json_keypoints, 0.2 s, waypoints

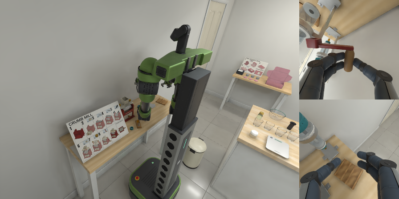R 371 -470 197, 49 -41 -77, -64 -77 -1, 36, tips 0 -27 145, 12 26 146, -12 26 146. L 497 -181 257, 43 -56 -71, 73 68 -10, 14, tips 0 15 143, 12 -16 146, -12 -16 146. Base. Camera -432 884 981, 50 -68 -53, -76 -64 11
{"right": {"points": [312.0, -420.7, 288.7, 389.3, -448.4, 196.8, 353.3, -491.2, 196.5], "thumb": [0.0, -27.3, 145.3], "index": [11.5, 25.9, 146.4], "middle": [-11.5, 25.6, 146.3]}, "left": {"points": [445.5, -114.0, 342.0, 509.3, -170.0, 255.4, 484.6, -193.0, 258.7], "thumb": [0.0, 15.3, 143.5], "index": [11.5, -15.9, 145.5], "middle": [-11.5, -15.6, 145.6]}, "base": [0.0, 0.0, 0.000]}

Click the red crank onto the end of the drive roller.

{"right": {"points": [312.0, -420.6, 288.7, 389.3, -448.5, 196.9, 353.4, -491.1, 196.6], "thumb": [0.0, -26.5, 144.7], "index": [11.5, 25.5, 145.7], "middle": [-11.5, 25.7, 146.3]}, "left": {"points": [447.7, -113.2, 337.5, 503.8, -164.1, 243.9, 487.7, -176.5, 243.2], "thumb": [0.0, -11.8, 129.4], "index": [11.5, 10.0, 132.6], "middle": [-11.5, 11.0, 132.3]}, "base": [0.1, -0.1, 0.000]}
